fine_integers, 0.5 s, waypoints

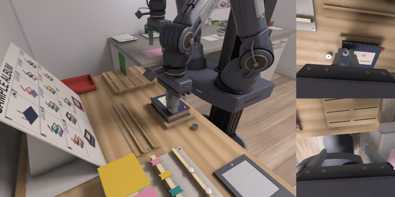R 308 -129 162, 0 0 -100, 0 -100 0, 110. L 448 211 70, 0 0 -100, 2 -100 0, 20. Base. Camera 722 581 413, -37 -74 -56, -89 46 -2
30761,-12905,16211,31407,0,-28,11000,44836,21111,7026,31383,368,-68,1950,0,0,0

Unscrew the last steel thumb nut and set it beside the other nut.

30754,-12906,16213,31399,0,-13,11000,44789,21529,8294,31095,-4366,-75,1050,-6,8,4
